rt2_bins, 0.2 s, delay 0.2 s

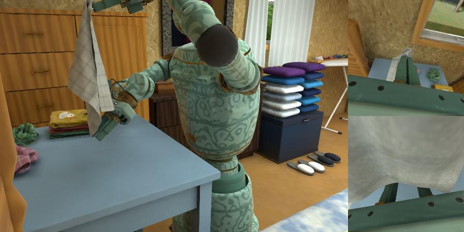R 593 131 924, 79 19 -59, 22 -98 -1, 36. L 560 143 1278, 93 -10 -34, -11 -99 0, 2. Base. Camera 748 876 1204, -47 -83 -30, -87 50 -1

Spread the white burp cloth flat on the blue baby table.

0 124 128 128 128 128 120 112 128 127 128 129 130 147 255 128 128 128
